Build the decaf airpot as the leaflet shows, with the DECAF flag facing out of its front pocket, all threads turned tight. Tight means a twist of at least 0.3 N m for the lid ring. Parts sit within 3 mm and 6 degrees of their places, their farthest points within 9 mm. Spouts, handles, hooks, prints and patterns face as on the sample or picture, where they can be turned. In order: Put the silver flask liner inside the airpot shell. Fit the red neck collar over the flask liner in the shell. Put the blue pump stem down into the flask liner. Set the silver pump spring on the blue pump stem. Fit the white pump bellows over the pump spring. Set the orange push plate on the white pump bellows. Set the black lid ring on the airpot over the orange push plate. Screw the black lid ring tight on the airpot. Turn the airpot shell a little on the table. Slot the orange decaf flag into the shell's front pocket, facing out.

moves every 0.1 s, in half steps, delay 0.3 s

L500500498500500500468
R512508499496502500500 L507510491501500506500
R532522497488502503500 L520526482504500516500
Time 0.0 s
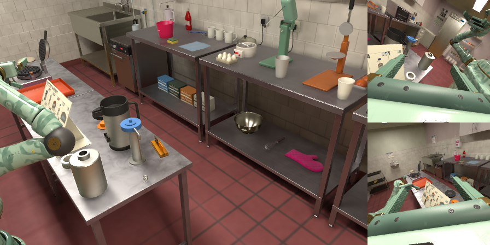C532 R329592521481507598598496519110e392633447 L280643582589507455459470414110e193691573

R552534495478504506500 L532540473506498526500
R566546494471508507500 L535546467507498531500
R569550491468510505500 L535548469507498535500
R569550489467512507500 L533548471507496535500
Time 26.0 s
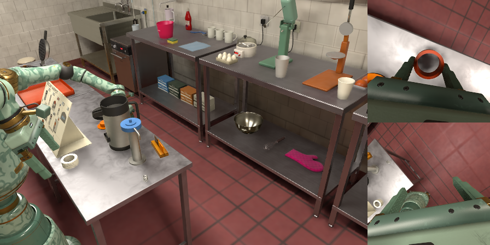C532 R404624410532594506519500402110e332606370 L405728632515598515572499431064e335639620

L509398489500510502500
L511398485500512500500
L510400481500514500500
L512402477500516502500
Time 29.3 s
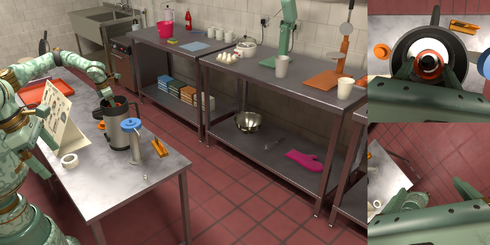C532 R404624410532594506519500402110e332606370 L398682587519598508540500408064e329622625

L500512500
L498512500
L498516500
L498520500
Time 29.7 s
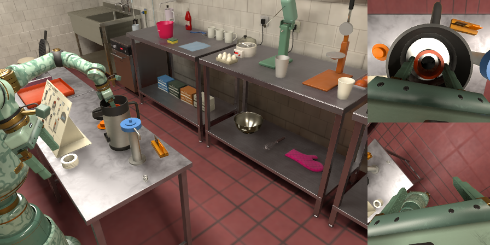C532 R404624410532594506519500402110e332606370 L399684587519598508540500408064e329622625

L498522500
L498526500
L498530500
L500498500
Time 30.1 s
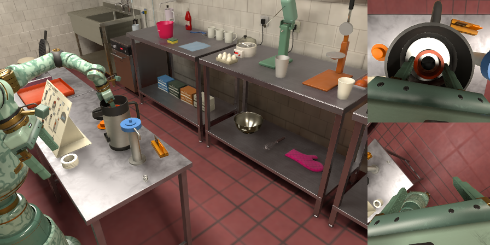C532 R403624410532594507519500402110e332606370 L398685587520598509540500408064e329623625

hold
hold
hold
hold
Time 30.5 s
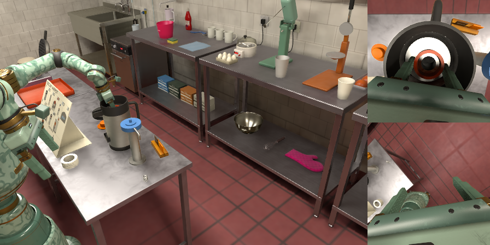C532 R404625410532594506519500402110e332606370 L399685587519598508540500408064e329623625

hold
hold
hold
L498500498
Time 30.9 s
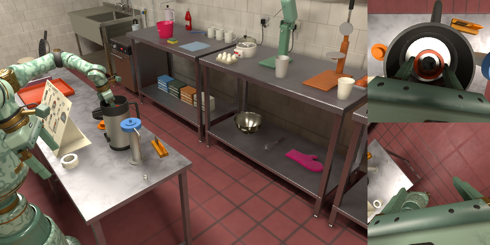C532 R404624410532594506519500402110e332606370 L399685587519598508540500408064e330623625

L498504498
L498510500
L498514500
L498520498
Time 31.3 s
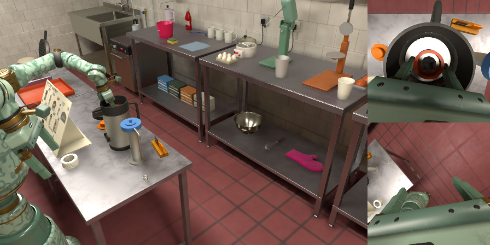C532 R404624410532594506519500402110e332606370 L399685587519598508540500408064e330623625

L498524498
L498528498
L498534498
L498538498
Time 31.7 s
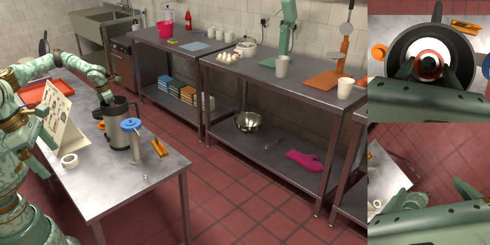C532 R403624410532594507519500402110e332606370 L399686588520597509540500408064e329623625

L498538498
L498536498
L498534498
L500538498
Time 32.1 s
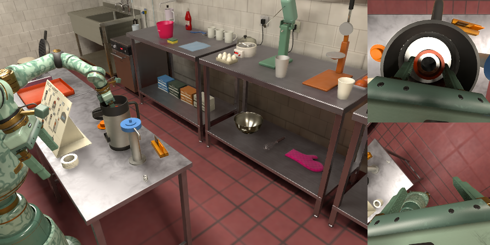C532 R403624410532594507519500402110e332606370 L399688588521597509540500408064e329624625

L500538498
L498538498
L498540500
L504502502500500500500
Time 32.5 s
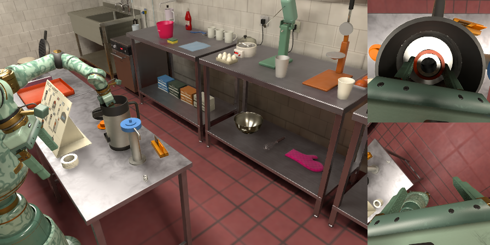C532 R403624410533594507519500402110e332606370 L399690588520597510540501408064e330624625

L502502500498500502500
hold
L496504498
hold
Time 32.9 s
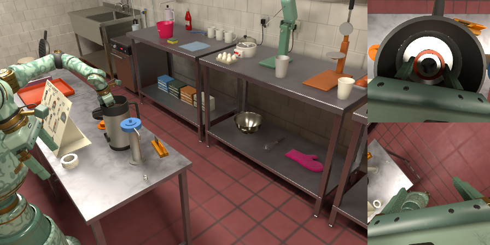C532 R404625410532594506519500402110e332606370 L399690588521597509540500408064e330625625

hold
L500500500500500500500
hold
hold
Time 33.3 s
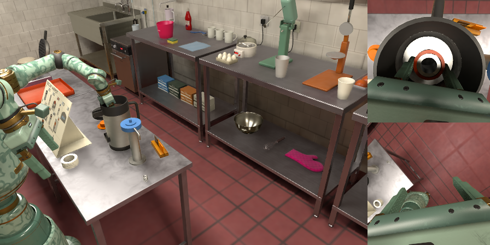C532 R404624410532594506519500402110e332606370 L399690587521597509540500408063e330625625

hold
hold
L500500500500500500512
hold
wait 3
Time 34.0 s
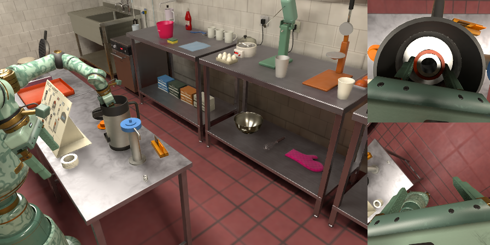C532 R404624410532594506519500402110e332606370 L399690587521597509540500408075e330625625

hold
L496478500498500504500
L496454500
L498428500
L500412498
L502410496500500502500
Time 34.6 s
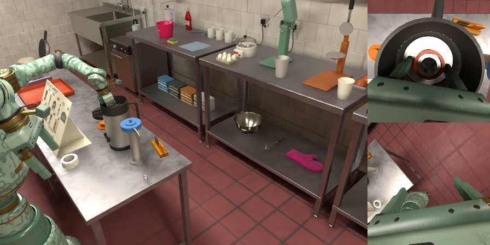C532 R404624410532594506519500402110e332606370 L399690587520598509540500408075e330624625

L507416489498500504464
L517432468497498506500
L527452447495494509500
L539472428495494511500
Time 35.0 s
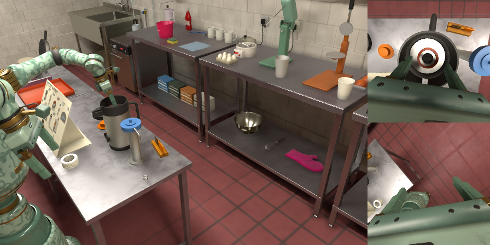C532 R404624410532594506519500402110e332606370 L399671587519598508540500408075e329619625

L548490417493494513500
L552506415493492515500
L554514418493492515500
L555522424493494513500
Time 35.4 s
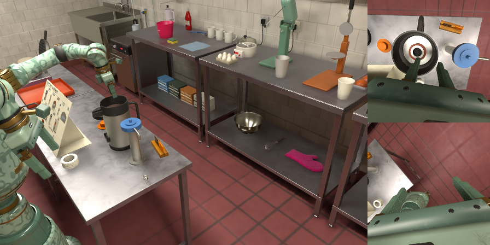C532 R404624410532594506519500402110e332606370 L405659577513599506542500409039e341614617

L554526433495494511500
L545522449497496506500
L533516467
L517510484
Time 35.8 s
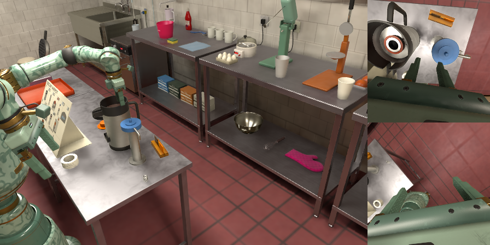C532 R404624410532594506519500402110e332606370 L417662559501600501547501412039e358613600

hold
L500500502
hold
L500502500
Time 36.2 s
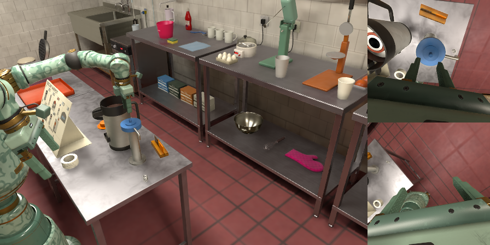C532 R404624410532594506519500402110e332606370 L424666550497600500549501413039e365615590

L500520496500500498500
L501540494500502496500
L502548496
L500546498
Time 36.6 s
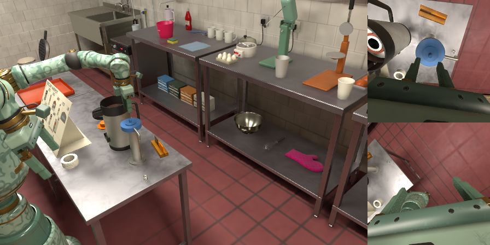C532 R404624410532594506519500402110e332606370 L424666550498600500549501413039e365615590

L500542500
L500536500
L498522500
hold
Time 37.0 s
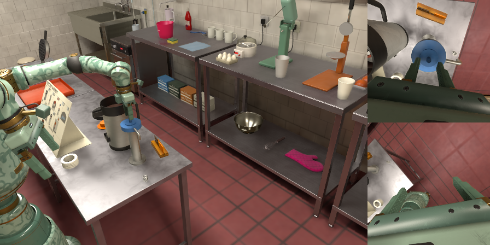C532 R404624410532594506519500402110e332606370 L425676549499600499548500412039e365620590

hold
L500498500500500500460
hold
hold
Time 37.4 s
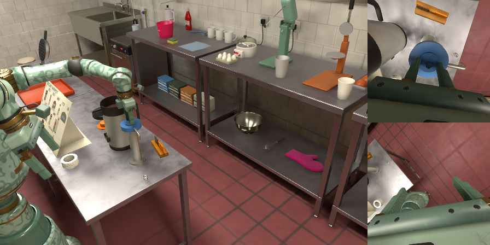C532 R404624410532594506519500402110e332606370 L425681549499600499548500412039e365623590

L498500500
hold
hold
L498476500
